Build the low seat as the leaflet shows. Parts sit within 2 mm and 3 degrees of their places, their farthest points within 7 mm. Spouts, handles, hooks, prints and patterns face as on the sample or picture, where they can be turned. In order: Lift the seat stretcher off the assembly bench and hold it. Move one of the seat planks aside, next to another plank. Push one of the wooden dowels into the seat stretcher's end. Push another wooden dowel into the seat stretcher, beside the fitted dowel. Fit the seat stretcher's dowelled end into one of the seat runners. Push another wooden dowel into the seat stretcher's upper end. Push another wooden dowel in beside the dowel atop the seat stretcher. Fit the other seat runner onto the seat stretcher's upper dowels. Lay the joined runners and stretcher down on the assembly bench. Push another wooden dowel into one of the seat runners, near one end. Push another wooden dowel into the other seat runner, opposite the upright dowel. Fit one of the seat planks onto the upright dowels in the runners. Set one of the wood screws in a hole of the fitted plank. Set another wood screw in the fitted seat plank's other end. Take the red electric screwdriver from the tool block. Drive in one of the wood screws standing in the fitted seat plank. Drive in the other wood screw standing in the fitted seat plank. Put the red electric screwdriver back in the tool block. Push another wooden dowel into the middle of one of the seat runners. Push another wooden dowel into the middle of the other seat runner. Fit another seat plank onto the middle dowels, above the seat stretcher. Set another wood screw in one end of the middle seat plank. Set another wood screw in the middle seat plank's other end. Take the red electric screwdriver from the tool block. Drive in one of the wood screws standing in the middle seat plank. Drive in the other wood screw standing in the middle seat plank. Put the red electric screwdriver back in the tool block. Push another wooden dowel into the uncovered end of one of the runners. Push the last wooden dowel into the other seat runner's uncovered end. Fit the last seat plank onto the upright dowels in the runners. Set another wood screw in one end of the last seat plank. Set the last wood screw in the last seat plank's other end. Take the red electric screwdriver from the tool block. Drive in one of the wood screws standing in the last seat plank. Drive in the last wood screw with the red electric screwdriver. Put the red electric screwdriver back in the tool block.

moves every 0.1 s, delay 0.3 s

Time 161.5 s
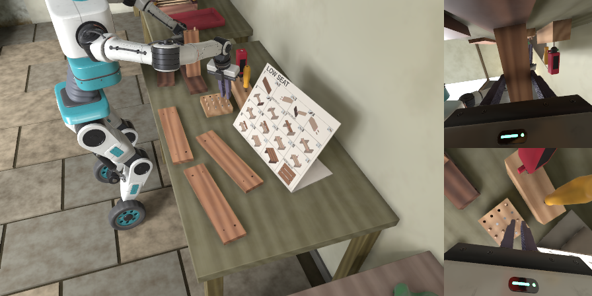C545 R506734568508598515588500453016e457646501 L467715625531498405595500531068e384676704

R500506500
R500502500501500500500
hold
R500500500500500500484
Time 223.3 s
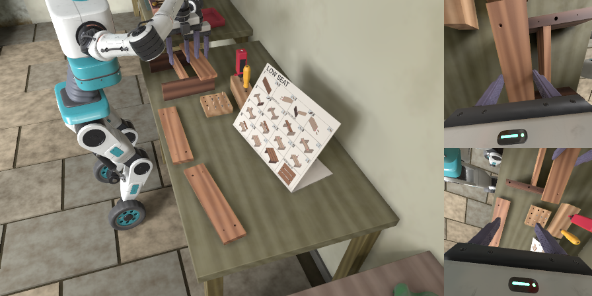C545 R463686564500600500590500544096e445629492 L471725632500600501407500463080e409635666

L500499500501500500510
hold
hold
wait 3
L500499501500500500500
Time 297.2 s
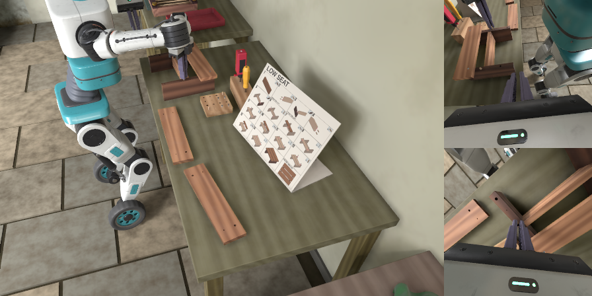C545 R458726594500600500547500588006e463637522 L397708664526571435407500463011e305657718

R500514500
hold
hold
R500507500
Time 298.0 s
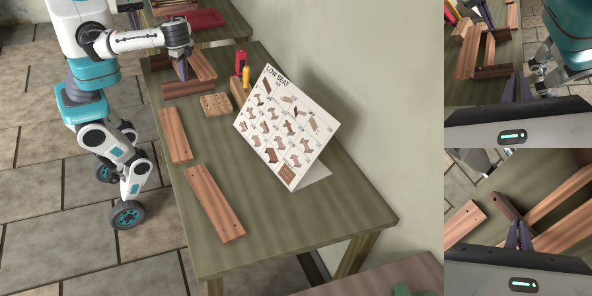C545 R458729594500600500547500588006e463637523 L397709664526571435407500463011e305657718

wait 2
R500499500
R500491500
R500483497500501500500
R499482483500505500500
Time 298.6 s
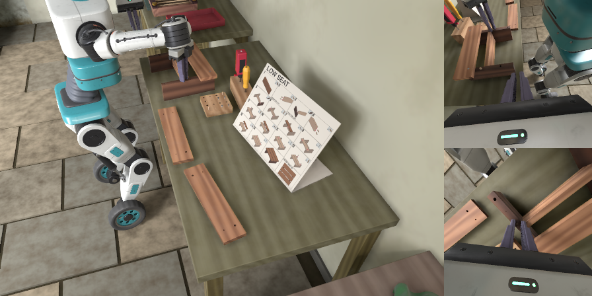C545 R458729594500600500547500588016e463637523 L397708664526571435407500463011e305657718

R498485467500509501540
R498495458500512501540
R498504455500513500540
R498509453499514500540e478510453
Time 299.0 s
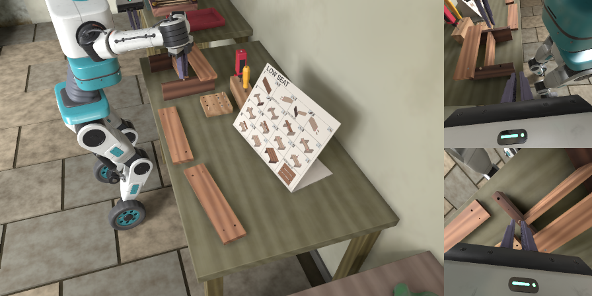C545 R458723591500600500550500587016e461635518 L397709664526571435407500463011e305657718

R497510451499515500540
R497510450499514500540
R497510450499514500539
R497510450499514500500
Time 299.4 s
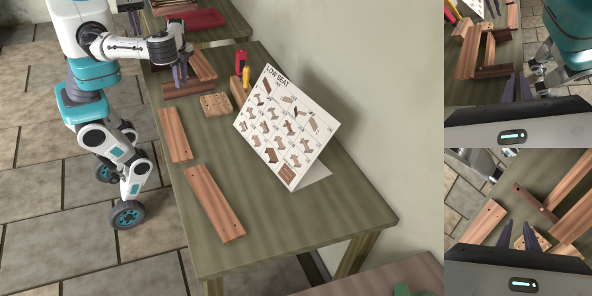C545 R457723571500600501566500575039e453639497 L397708664526571434407500463011e305657718

R498510450499514500500
R498510449499515500500
R498510449499515500500
R497510449499514500500
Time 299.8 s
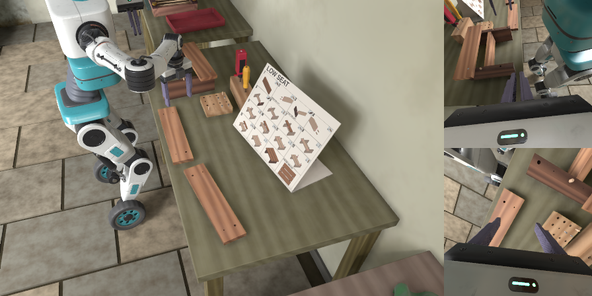C545 R455727552500600501579500561096e436651477 L397708664526571434407500463011e305657718

R498509451499513500500
R499507463498510500500
R499504477498507500500
R500502489
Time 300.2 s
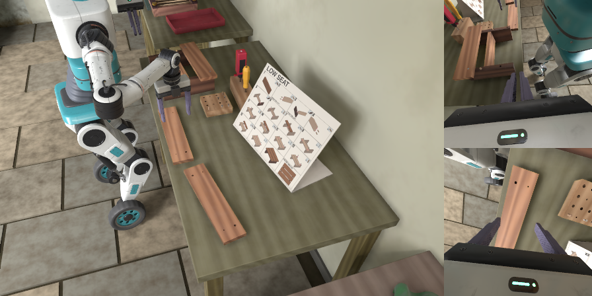C545 R454732527500600501592500540096e411666465 L397708664526571434407500463011e305657718

hold
R501500499
hold
hold
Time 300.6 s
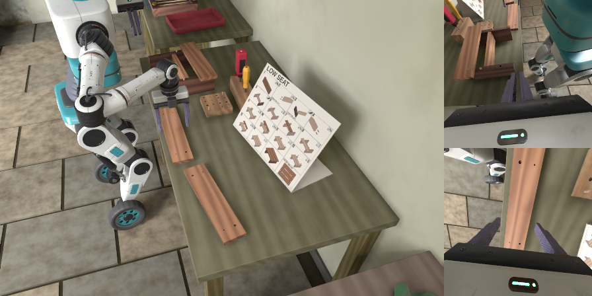C545 R453734516500600500596500530096e400670463 L397709664526571435407500463011e305657718

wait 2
R500508500
R501517500
R501524500
R501527500501500500500
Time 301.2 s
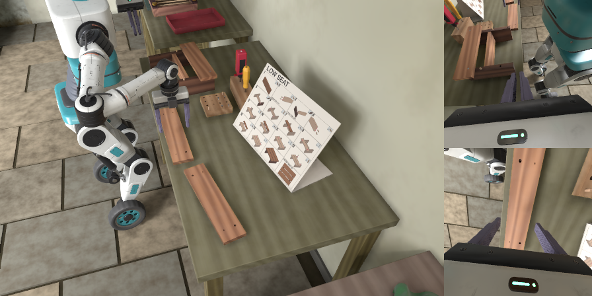C545 R453734516500600500596500530096e400669463 L397709664526571435407500463011e305657718

R501526499e504490499
R500521499e508489501
R500512500
hold
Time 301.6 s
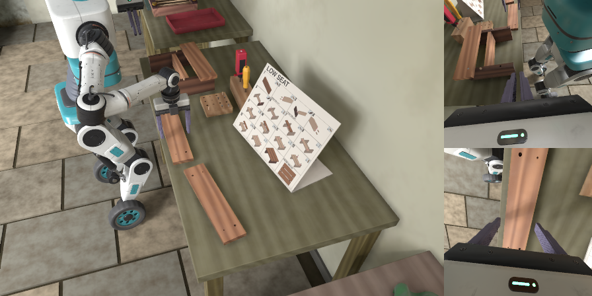C545 R454742516500600500595500530096e401668463 L397709664526571435407500463011e305657718

hold
R500499501500500500469
hold
R500500500
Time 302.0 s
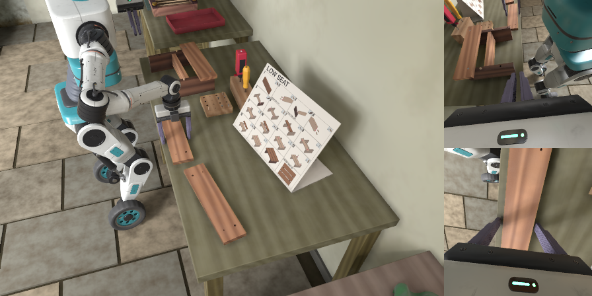C545 R454750515500600500596500530096e403665463 L397709664526571435407500463011e305657718

hold
hold
hold
hold
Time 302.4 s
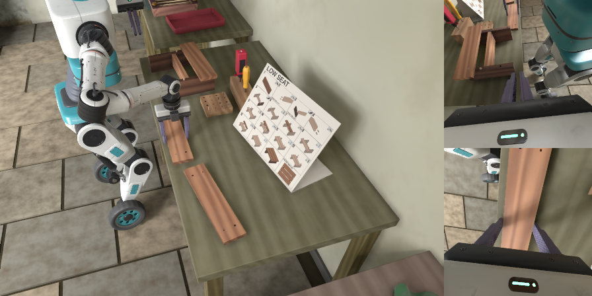C545 R454749516500600500596500529079e403665463 L397709664526571435407500463011e305657718

hold
R500491500 L507494500496500499540
R500480502 L514488500492500497540
R500472513505500501500 L521482501489500495540
R499467525510500503500 L526477500486500494540
R498468537513500505500e510503502 L529474500484500494540
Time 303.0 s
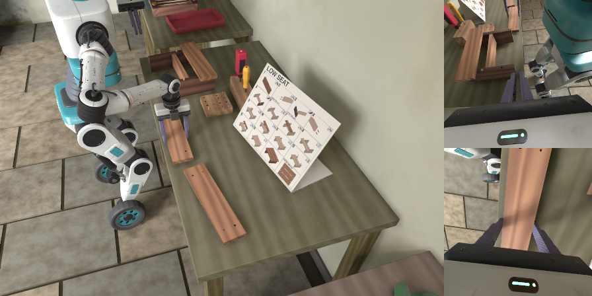C545 R454748515500600500596500530079e403665463 L398707664527569433407500463011e306657718

R498471545516499506500e515502503 L529473501483500494534
R498472547518499506500e517499505 L529474501483500493500
R498472548518499506500e517497504 L529474501484499493500
R499472548518500506500e517496504 L528473502484499494500e525496505
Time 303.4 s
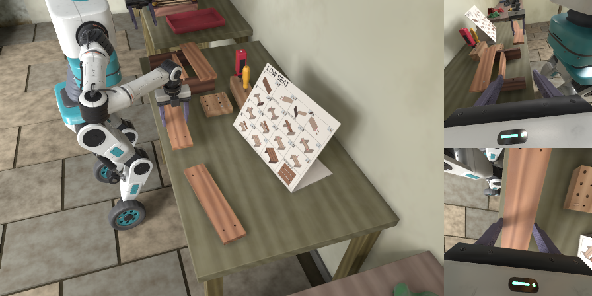C545 R453734528494599515595501530079e404666463 L410696664532549419407500464095e313655721

R498472547518500506500e516497505 L528473502484500494500
R498471546519499506500 L527474500484500493500
R498470546519499506500 L526476497484499493500
R499470547518500506500 L524480491487499495500
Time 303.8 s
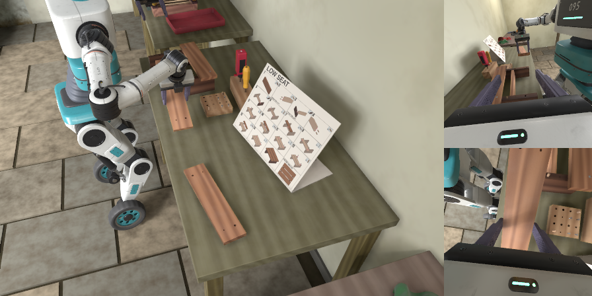C545 R452721549485590541595502531079e412664465 L423685665535525410407499464097e324653723

R499470547518500506500 L522485484491500497500
R498470546518499506500 L519491475
R498470545518499507500 L517497468
R499469545519500507500 L515499464e519498498
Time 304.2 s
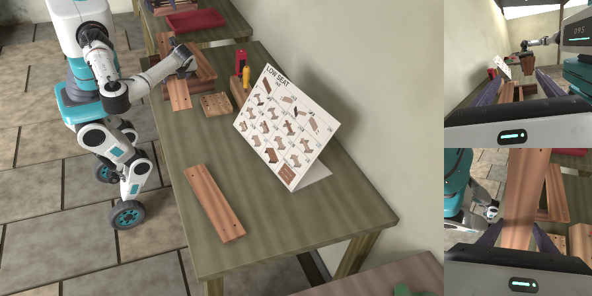C545 R452708570477574563595502533079e420661467 L434675662536502407407500464097e336654724

R500469545519500506500 L514500464e519498498
R499473545518500506500e524487516 L510500472e514500498
R499477545518500506500 L506500483e509500499
R499483544518500506500 L503500494
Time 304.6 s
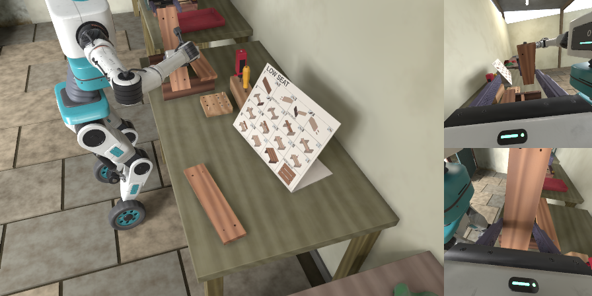C545 R451695590470551580594502534079e429656472 L442674648536500407407500464097e345655724

R499488543518500506500 L501500498
R500491543518500506500
R499493541517500505500
R499495531513500504500
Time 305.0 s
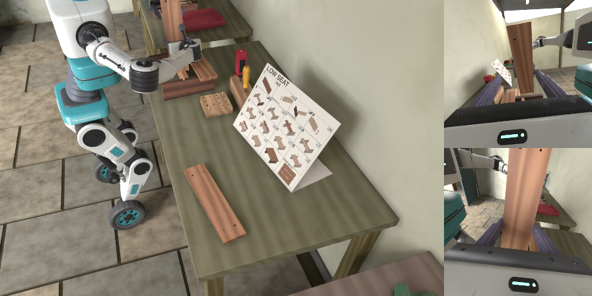C545 R450686610465525590593502536079e441651481 L444674641536500407407500464097e349655723

R499497519508500503500e511512515
R499498508504500501500e505503507
hold
hold
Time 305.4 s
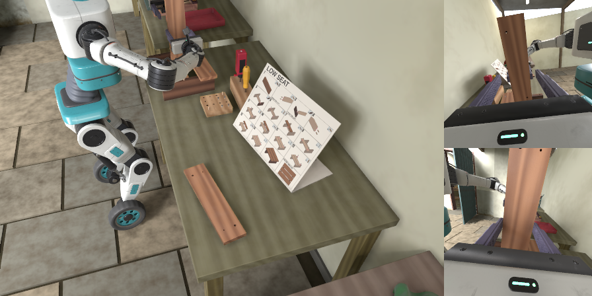C545 R451683625464502593593501536079e452658493 L444674641536500407407500464097e349655723

hold
R500499500
hold
hold
hold
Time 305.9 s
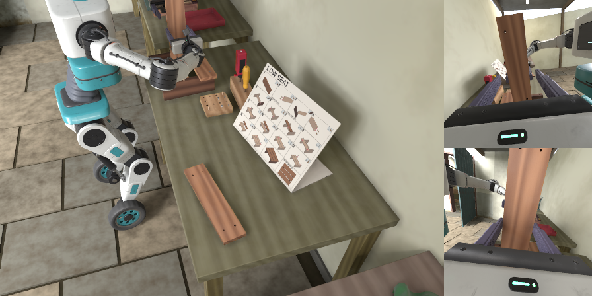C545 R450683626464500593593500536079e454659495 L444673641536500407407500464097e349655723

L502500494
L505500487
L509500479499500499500
L511500476
L510500478
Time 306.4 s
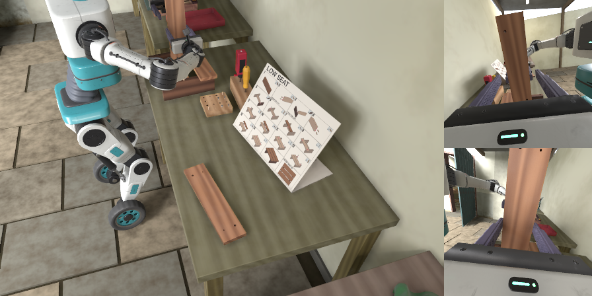C545 R450683626464500593593500536079e454659495 L445673639536500407407500464097e350655723

L507500482500500500500
L505500485
L505499488
L503500493
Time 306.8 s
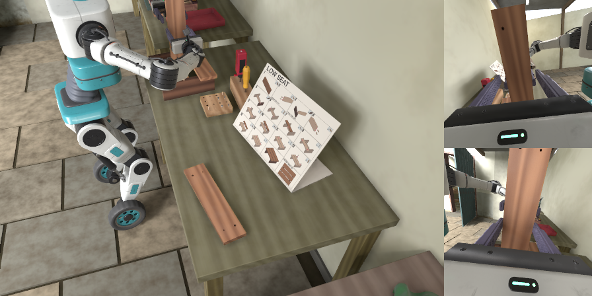C545 R450683626464500593593500536079e454659495 L449673630536499407407500464097e357657722

hold
hold
L499500500500500500469
hold
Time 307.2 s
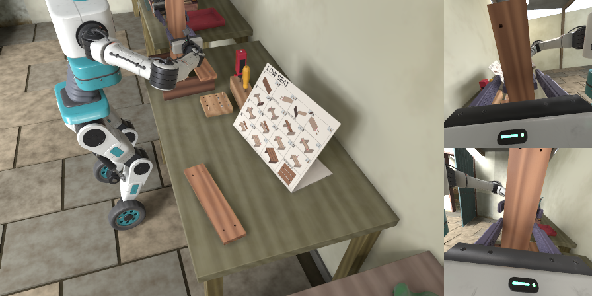C545 R450683626464500593593500536079e454659495 L451674626536499407407500464097e361657720

hold
hold
hold
hold
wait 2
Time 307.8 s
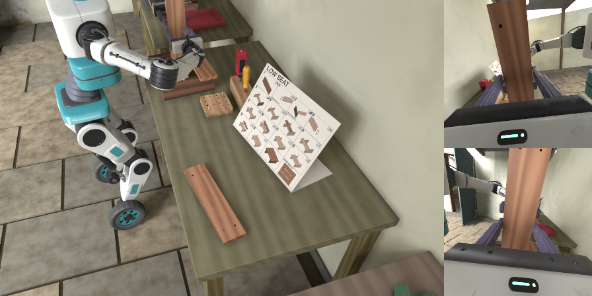C545 R450683626464500593593500536079e454659495 L451674626536499407407500464080e360657721

R500500500501500500517
hold
L500499500
hold
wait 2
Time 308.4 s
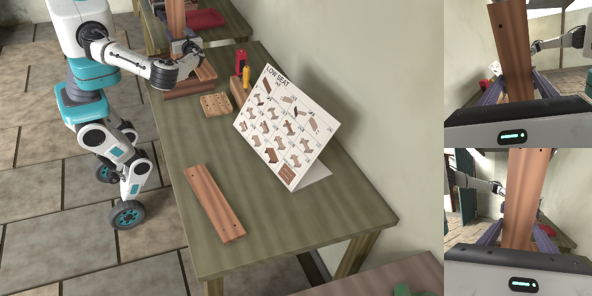C545 R450683626464500593593500536087e454659495 L451674626536500407407500464080e360657721

R502500494 L500499500502500501500
R506500484 L500500499505500502500e501484499
R510500475497500499500 L501502498509500504500
R512499471494500498500 L501503497514500505500
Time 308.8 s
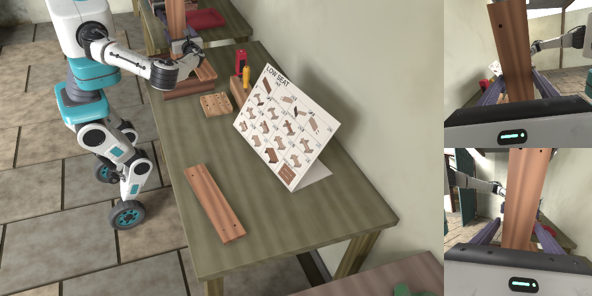C545 R450683626464499593593500536096e454659495 L451674626536500407407500464080e360657721

R511498473490499496500 L500504498516501506500
R509499478485499494500 L500505498517500506500
R508499483483499493500 L501507499517500506500
R507499484483499492500e494480496 L501508499516500506500
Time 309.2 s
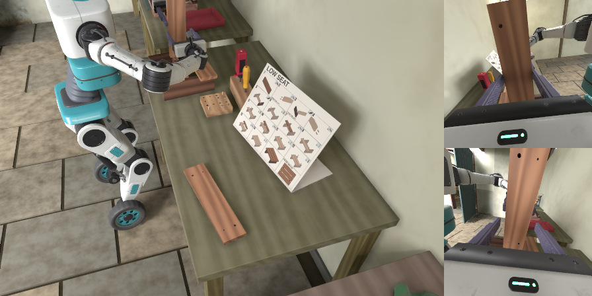C545 R455683615464506593593500536096e449657489 L451675625535519408407500464080e361647720

R508499483483499492500 L501509499516500506500
R509498482483499492500 L500510500517500506500
R509499482482499493500 L500513500517500506500e511462473
R509498482482499493500 L500518500517500506500
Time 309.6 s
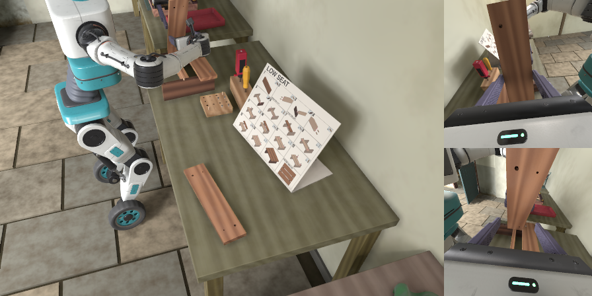C545 R458682607465533588593499538096e445649484 L451679624532545416407499464080e365630714

R509498482482499492500 L500519500517499507500
R509498482483499492500 L500516501516499507500e514476470
R509497481483499493500 L499514502516500506500e513483474
R509497481483499493500 L499514502517500506500e514487474
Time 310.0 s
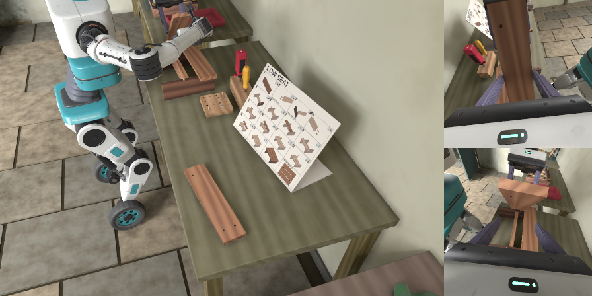C545 R463681599469559575592499539096e444642484 L451686624526568432407500464080e370614703

R509497481483499492500 L500514501517500506500e515489472
R510496481483499492500 L499515501516500506500e517492471
R510496481482499492500 L499516502516501506500e517494471
R509496480482499492500 L499516502517500506500e518497470
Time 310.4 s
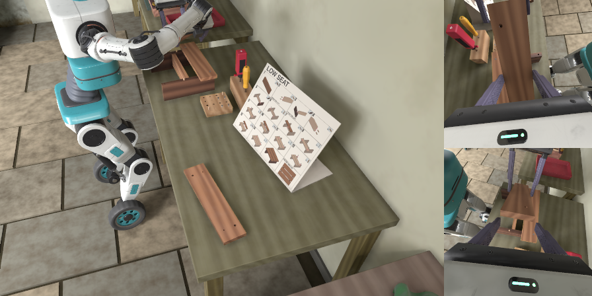C545 R466680592475577559591499541096e444634488 L451692625520584449407500463080e376605689

R509496480483499493500 L499515502517500506500e518500470
R510495480483499493500 L499514502517500506500e518503471
R510494480483499492500e502485515 L500521500514500506500e521508472
R510494480483499492500e503488515 L501536496511500504500e525520480
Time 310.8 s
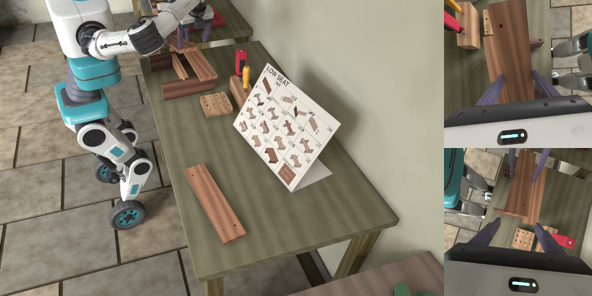C545 R471678582486593533591499542096e445625493 L451700626509597477407500463080e384602676

R509495482485500493500 L502539494507500503500e524526491
R506496488489500495500 L502528495504500501500e517522499
R503498494494500498500 L501514498502501500500e509513502
L500505499
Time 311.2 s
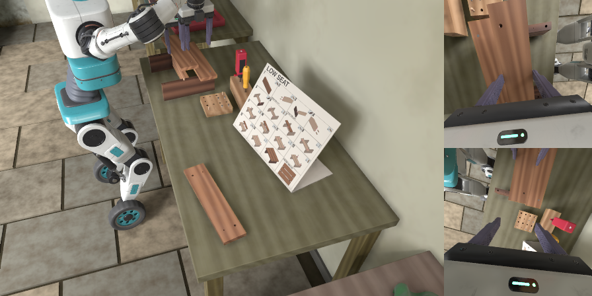C545 R476676573497600508590499544096e445619500 L451713625501600497407500463080e394607664

R500500499
hold
hold
hold
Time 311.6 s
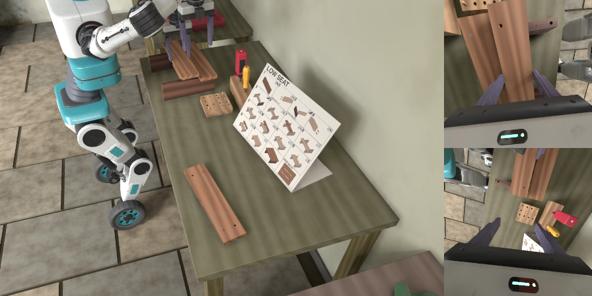C545 R477675570500600500590500543096e445616503 L451719624501600499407500464080e399613664

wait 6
L500498500
hold
hold
hold
L499506501
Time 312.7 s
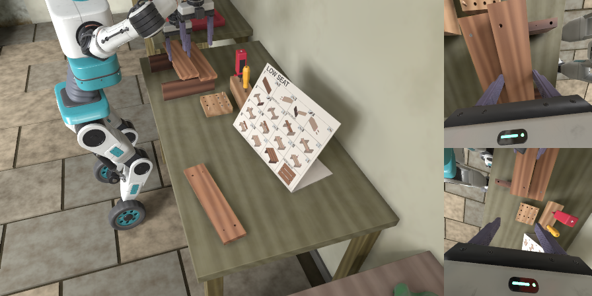C545 R477675570499600500590500544096e445616502 L451718624501600499407500464080e399613664

L499513501e505509504
L499513501e506512506
L499508501e504509505
L499506500e503506502
L500506499
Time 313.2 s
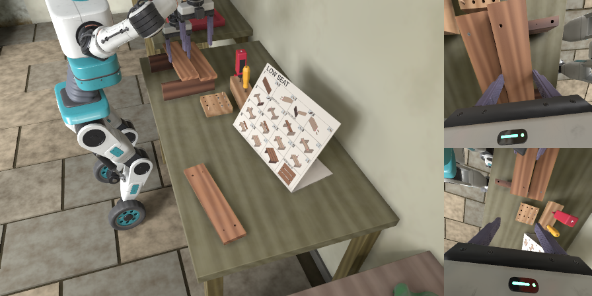C545 R477675570499600500590500544096e445616502 L451720624501600499407500464080e400615664

hold
hold
hold
L500500500
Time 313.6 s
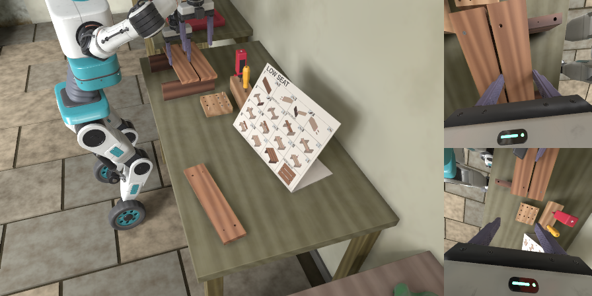C545 R477675570499600500590500544096e445616502 L451725625501600500407500464080e401618666

L500499500500500501510
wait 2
L500499500
L500499500
L499495502
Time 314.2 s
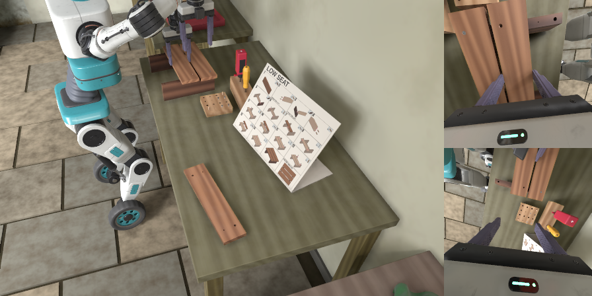C545 R477675570499600500590500544096e445616502 L451725625500600500407500464081e401618666

L498491503
L499493503
hold
hold
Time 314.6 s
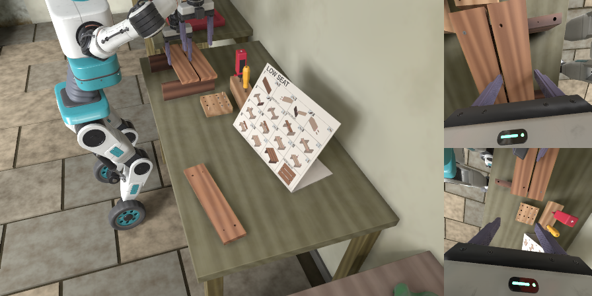C545 R477675570499600500590500544096e445616502 L451724625500600500407500464090e401618666

L500501500500500500466
hold
L499500500
hold
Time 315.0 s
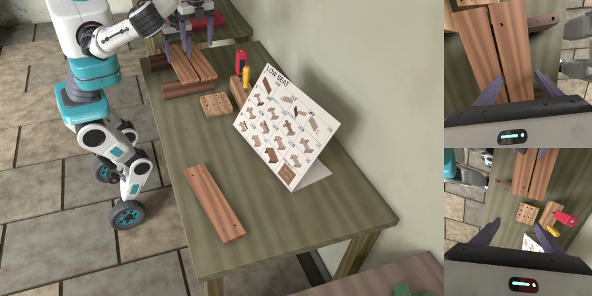C545 R477675570499600500590500544096e445616502 L451722626500600500407500464090e400617667

hold
hold
L500501500
L500507500
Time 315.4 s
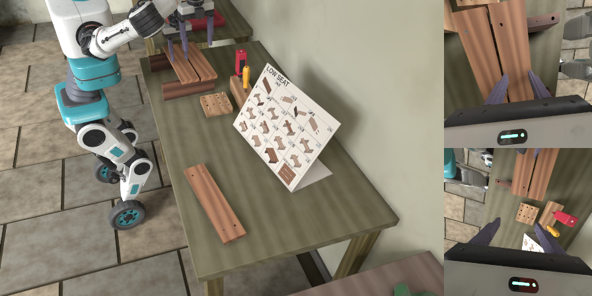C545 R477675570499600500590500544096e445616502 L451722626500600500407500464056e400617667

L500513500
L500516500
L501517500
L501516500
R502502501
